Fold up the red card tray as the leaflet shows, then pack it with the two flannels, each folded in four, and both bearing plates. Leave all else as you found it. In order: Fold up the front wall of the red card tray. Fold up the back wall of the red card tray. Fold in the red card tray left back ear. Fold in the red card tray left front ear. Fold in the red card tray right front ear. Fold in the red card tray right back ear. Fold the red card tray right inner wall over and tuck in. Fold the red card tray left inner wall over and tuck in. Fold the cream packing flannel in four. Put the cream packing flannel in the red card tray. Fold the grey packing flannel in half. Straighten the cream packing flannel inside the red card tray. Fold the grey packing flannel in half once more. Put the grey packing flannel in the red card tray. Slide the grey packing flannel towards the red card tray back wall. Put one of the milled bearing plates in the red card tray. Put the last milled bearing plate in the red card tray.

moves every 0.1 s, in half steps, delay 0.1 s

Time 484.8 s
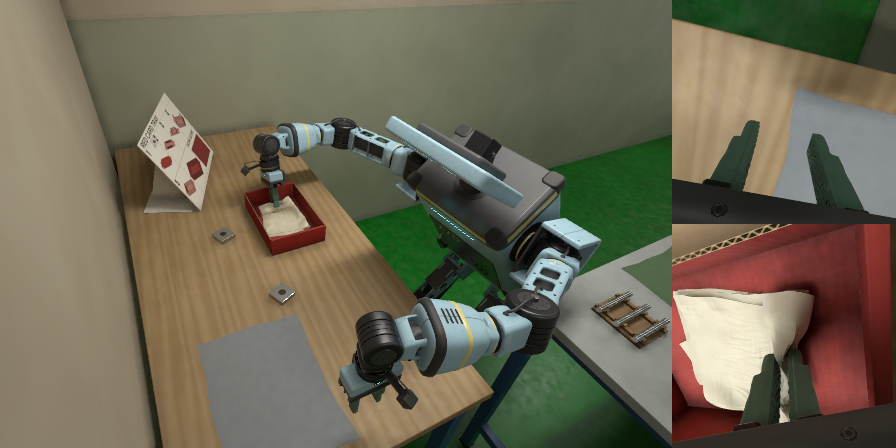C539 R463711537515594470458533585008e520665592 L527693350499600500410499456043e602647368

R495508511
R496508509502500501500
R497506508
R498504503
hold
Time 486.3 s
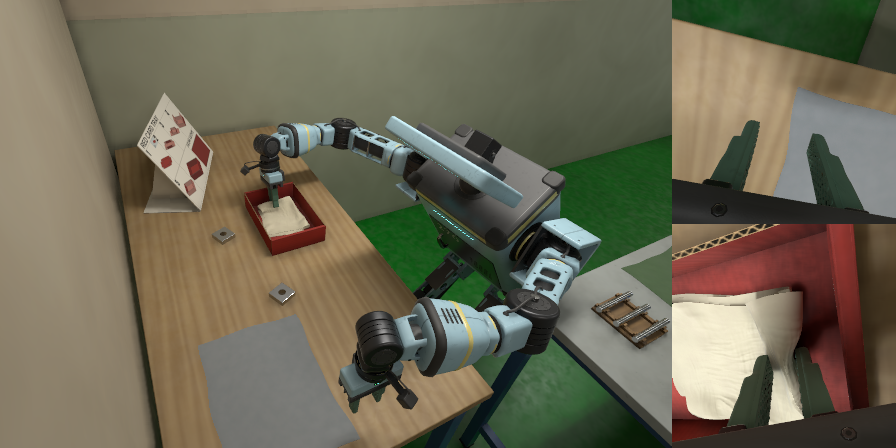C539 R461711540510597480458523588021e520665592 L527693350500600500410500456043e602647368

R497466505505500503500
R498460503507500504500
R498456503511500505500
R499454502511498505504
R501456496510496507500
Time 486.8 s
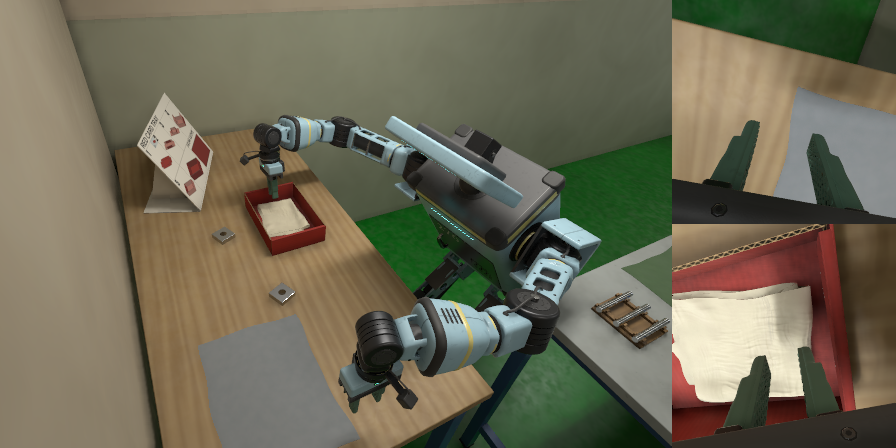C539 R460702541507599486457515589029e519663591 L527693350500600500410499456043e602647368

R504458491510494507500
R508460481510488507500
R513462470510482507500
R515468462510478507500e488480478
R517472456508476505504
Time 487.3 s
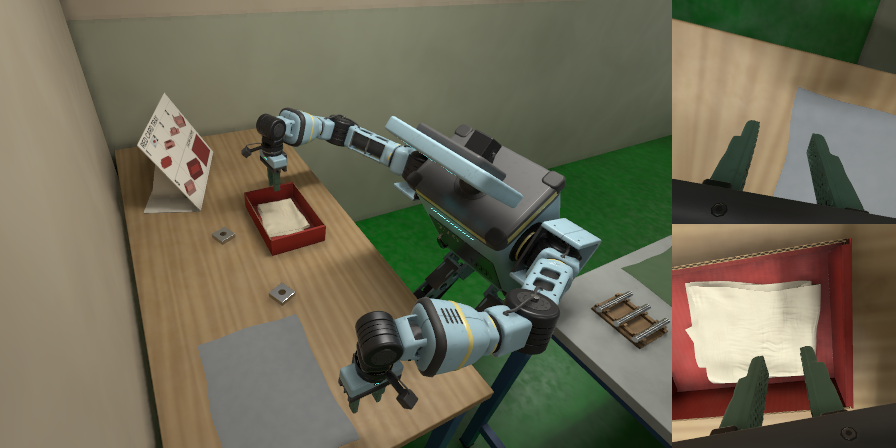C539 R462690536501600496446504584029e516660587 L527693350500600500410500456043e602647368

R517478456508476503500
R518484454504476501500
R519490453503478499500
R519494453501478498500
R517494452501478498500
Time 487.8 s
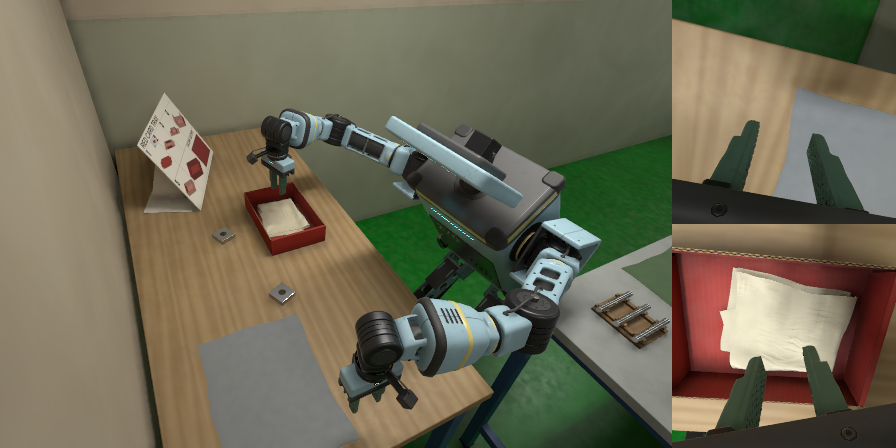C539 R468685522500600501427499569033e511656578 L527693350500600500410499456043e602647368

R516494451500480500503
R516496451500480500500
R516498451498480499504e488488471
R516498451498482499500
R515496452499482502500
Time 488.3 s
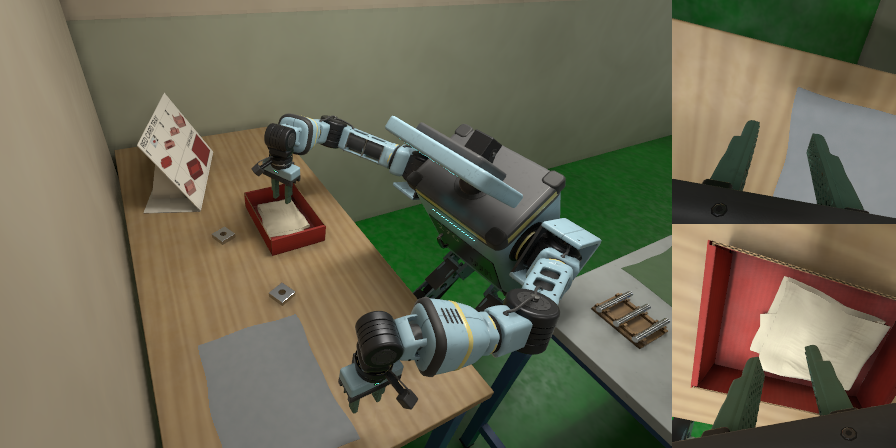C539 R472684508500600501416500554037e508654570 L527693350499600500410499456043e602647369

R512500456499484502500
R512500460500486500500
R511498464498486499500
R509498468498488499500
R505500482500494500500
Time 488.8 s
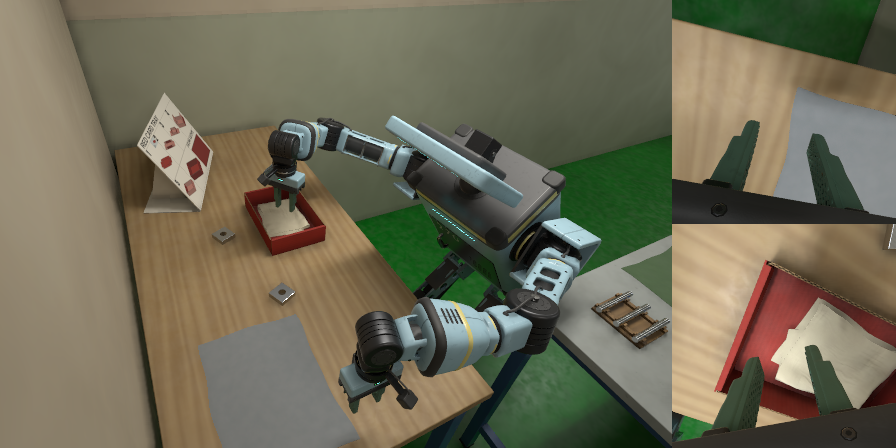C539 R474684498500600500409500542037e505653564 L527693350500600500410500456043e602647368

hold
hold
R502502489500496500500 L498502499500500500497
R504502476500490500497 L497504498
R504500464500488500500 L494508498500498500497
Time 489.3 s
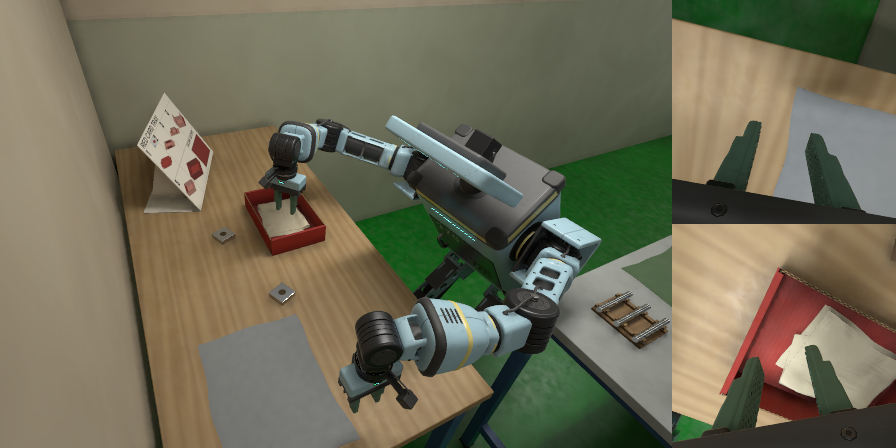C539 R475684494500600501407499538035e504653560 L527693350500600500410500456040e602647369

R505500460500486500497 L492508497500498500493
R506502454500484500500e494490462 L491510496
R508504448498482499497 L491510496500500500495
R508504441498478499500 L491512496
R510506434500476500497 L489514495500500500496
